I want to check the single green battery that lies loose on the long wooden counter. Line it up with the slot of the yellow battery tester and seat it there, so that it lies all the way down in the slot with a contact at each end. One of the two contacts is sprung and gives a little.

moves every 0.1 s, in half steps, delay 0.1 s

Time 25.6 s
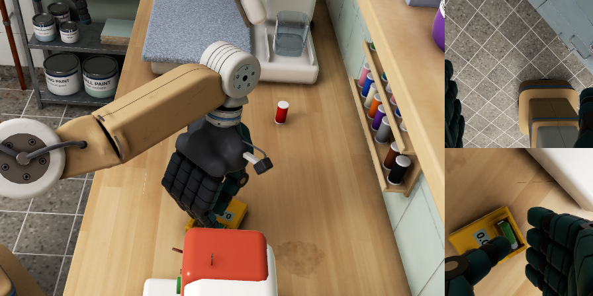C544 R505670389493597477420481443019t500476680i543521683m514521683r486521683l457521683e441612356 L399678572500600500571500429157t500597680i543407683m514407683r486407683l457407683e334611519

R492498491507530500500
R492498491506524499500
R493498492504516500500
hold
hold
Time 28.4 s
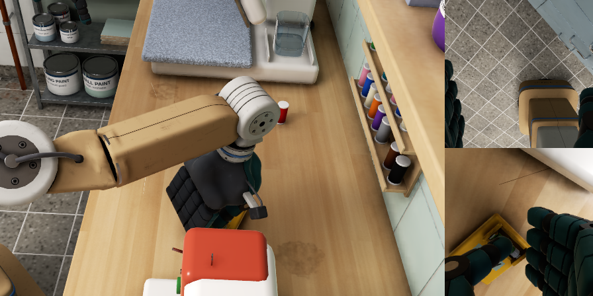C544 R506676385484599496411484457017t500478679i543521683m514521683r486521683l457521683e441608349 L399678572500600500571500429157t500597680i543407683m514407683r486407683l457407683e334611519

Rt500495502
hold
R495502499t500494502
R495492499
R495478499t500490502i500503500m500503500r500503500l500503500
R494456501t500486501i500509500m500509500r500509500l500509500
R491434501t500486500i500514500m500514500r500514500l500514500
R483420498t500485499i500517500m500517500r500517500l500517500
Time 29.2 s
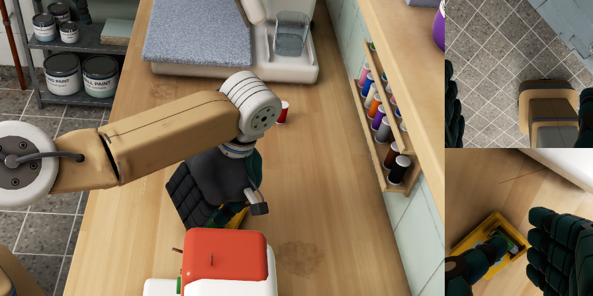C544 R505670385484599495411483457032t500468681i543526683m514526683r486526683l457526683e442605346 L399678572500600500571500429157t500597680i543407683m514407683r486407683l457407683e334611519

R473416497t500484499i500518500m500518500r500518500l500518500
R466424497501500502500t500482499i500518500m500518500r500518500l500518500
R461438497t500481500i500518500m500518500r500518500l500518500
R466456497t500480500i500518500m500518500r500518500l500518500
R473472497t500479500i500519500m500519500r500519500l500519500
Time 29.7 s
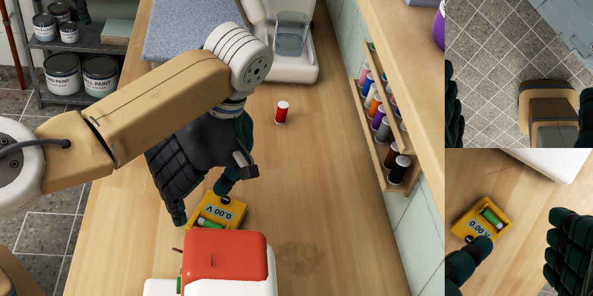C544 R499652385484599495411484457076t500449681i543550684m514550684r486550684l457550684e442597337 L399678572500600500571500429157t500597680i543407683m514407683r486407683l457407683e334611519

R486486499t500479500i500519500m500519500r500519500l500519500
Rt500479500i500519500m500519500r500519500l500519500
R497496499t500482500i500517500m500517500r500517500l500517500
Rt500479499i500513500m500513500r500513500l500513500
Rt500486501i500512500m500512500r500512500l500512500
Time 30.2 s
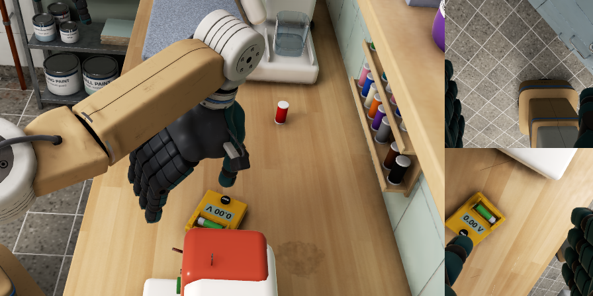C544 R496649385483598495412483457132t500421681i543579684m514579684r486579684l457579684e442595335 L399678572500600500571500429157t500597680i543407683m514407683r486407683l457407683e334611519

Rt500492501i500510500m500510500r500510500l500510500
Rt500494499
hold
hold
hold
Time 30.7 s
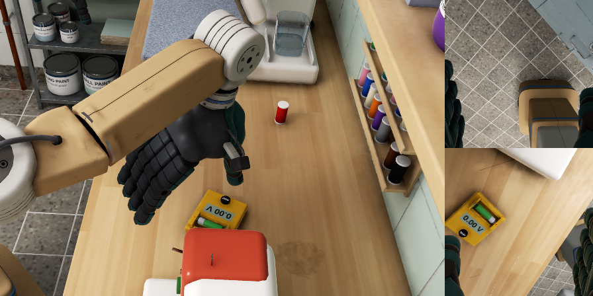C544 R496649384483598495412483457156t500405681i543593684m514593684r486593684l457593684e442595334 L399678572500600500571500429157t500597680i543407683m514407683r486407683l457407683e334611519

hold
hold
hold
hold
hold
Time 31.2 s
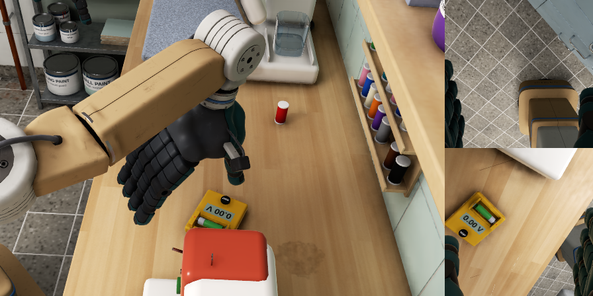C544 R496649384483598495412483457156t500405681i543593684m514593684r486593684l457593684e442595334 L399678572500600500571500429157t500597680i543407683m514407683r486407683l457407683e334611519

done
